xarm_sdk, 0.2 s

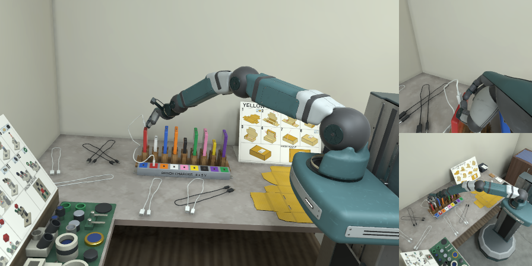R 590 -643 176, 59 -4 -80, 0 -100 5, 1, tips 19 35 106, 18 57 108, 6 45 63. Base. Camera 481 743 707, -8 -93 -37, -99 5 10
arm.set_servo_cartesian([590.2, -643.3, 175.8, 176.6, -36.4, 2.2])
arm.set_gripper_position(6)
arm.move_thumb(18.9, 35.4, 105.6)
arm.move_index(18.4, 56.9, 108.5)
arm.move_middle(6.4, 45.3, 62.9)
base.move(0.0, 0.0, 0.0)

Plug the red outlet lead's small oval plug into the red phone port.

arm.set_servo_cartesian([592.5, -641.4, 164.3, 177.5, -36.1, 1.8])
arm.set_gripper_position(0)
arm.move_thumb(20.9, 57.4, 90.6)
arm.move_index(23.5, 33.0, 90.4)
arm.move_middle(6.4, 45.4, 62.9)
base.move(-0.2, 0.0, 0.0)
